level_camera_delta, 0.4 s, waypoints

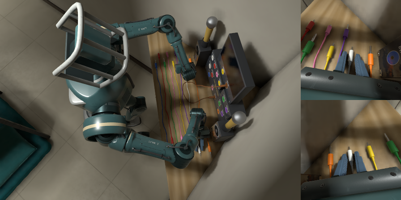R 204 1165 145, 9 64 -76, -99 -1 -12, 21. L 140 1165 689, -9 64 76, 99 0 11, 23. Base. Camera 1981, -5 94 35, 100 5 0

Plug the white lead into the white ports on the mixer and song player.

R500502500500500500479 L500501501500500500477 B500500500
